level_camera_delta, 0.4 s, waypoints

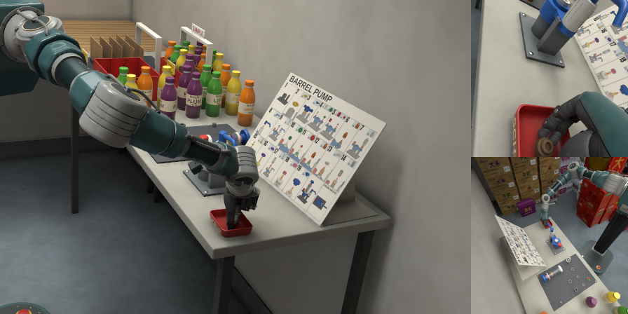R 71 744 1301, 0 100 0, 15 0 99, 19, tips 14 28 125, 24 62 126, 6 62 125, -10 43 56, -22 42 51. Base. Camera 763, 4 40 91, 99 -11 0

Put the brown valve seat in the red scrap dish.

R500498500500500500513t501493500i500510499m500507500r500499502l500499502 B500500500
